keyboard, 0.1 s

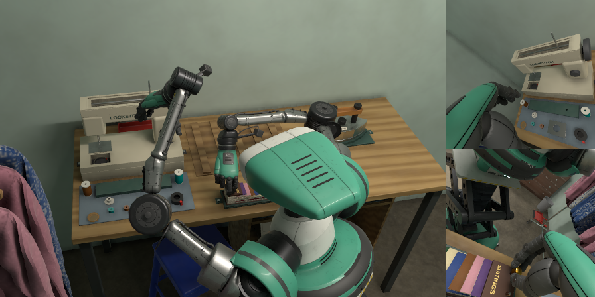R 68 1128 1049, 0 100 -2, 3 -2 -100, 7, tips 15 34 125, 24 55 126, 7 57 125, -10 42 59, -22 40 54. L -139 830 1016, 0 100 0, 80 0 -60, 96, tips 15 12 123, 21 -106 124, 4 -106 125, -13 -107 122, -28 -104 102. Base. Camera 1986, 3 67 74, 100 -4 0

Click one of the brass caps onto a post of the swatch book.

R> a1 r1 x7
